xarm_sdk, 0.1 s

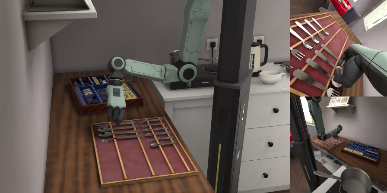R 311 353 67, 19 6 -98, -64 77 -8, 6, tips 22 39 129, 24 75 130, 8 53 90, -13 49 79. Base. Camera -508 1581 813, 44 -81 -39, -88 -48 0
arm.set_servo_cartesian([311.1, 353.5, 67.1, -175.6, 10.6, -139.4])
arm.set_gripper_position(42)
arm.move_thumb(21.9, 38.9, 128.6)
arm.move_index(23.9, 74.6, 130.5)
arm.move_middle(8.3, 52.8, 89.7)
arm.move_ring(-13.2, 48.6, 79.4)
base.move(0.0, 0.0, 0.0)

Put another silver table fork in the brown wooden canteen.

arm.set_servo_cartesian([277.2, 387.2, 61.0, -176.2, 10.2, -139.2])
arm.move_thumb(22.1, 39.3, 128.7)
arm.move_index(23.9, 74.8, 130.4)
arm.move_middle(8.2, 52.9, 89.6)
arm.move_ring(-13.2, 48.6, 79.0)
